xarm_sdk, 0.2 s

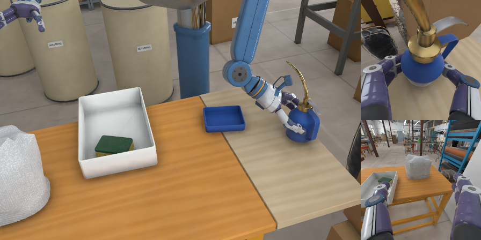R 630 -234 1125, 84 51 -18, 53 -84 9, 126, tips 0 -75 146, 12 74 147, -12 74 147. L 447 627 913, -21 78 -59, 97 26 0, 69, tips 0 46 145, 12 -39 146, -12 -40 146. Camera 1258 711 1537, -67 -40 -63, -48 88 -5
right.set_servo_cartesian([629.9, -233.8, 1124.5, 153.4, -78.4, 58.3])
right.set_gripper_position(850)
right.move_thumb(0.0, -74.9, 145.6)
right.move_index(11.5, 73.7, 146.7)
right.move_middle(-11.5, 73.7, 146.7)
left.set_servo_cartesian([447.2, 626.6, 913.0, -179.7, -53.8, 104.6])
left.set_gripper_position(462)
left.move_thumb(0.0, 45.8, 145.2)
left.move_index(11.5, -39.4, 146.1)
left.move_middle(-11.5, -40.3, 146.1)

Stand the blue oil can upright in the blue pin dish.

right.set_servo_cartesian([629.3, -233.3, 1124.4, 153.6, -78.4, 58.1])
right.move_index(11.5, 73.6, 146.8)
right.move_middle(-11.5, 73.6, 146.8)
left.set_servo_cartesian([446.7, 626.1, 912.9, -179.6, -53.8, 104.5])
left.set_gripper_position(364)
left.move_thumb(0.0, 7.0, 135.3)
left.move_index(11.5, -8.6, 139.1)
left.move_middle(-11.5, -9.4, 139.1)
